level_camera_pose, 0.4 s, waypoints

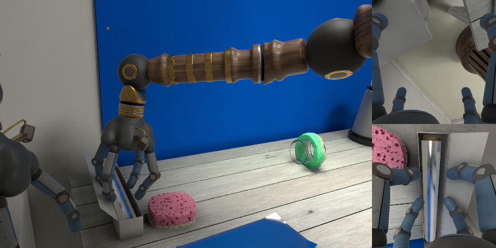R -145 380 651, -12 98 -14, -94 -6 34, 69, tips 0 -45 178, 45 0 179, -1 44 179, -46 2 178. L -256 314 348, 0 100 0, 74 0 67, 195, tips 0 110 179, 110 0 179, 0 -110 179, -110 0 179. Camera 455, 1 31 95, 100 -3 0
R464595413488598486406494534069t500500500i500500500m500500500r500500500 L436579337500600500574500567195t500500500i500500500m500500500r500500500

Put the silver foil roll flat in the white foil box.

R463589414491599490406495534074i500501500m500505501r496498502
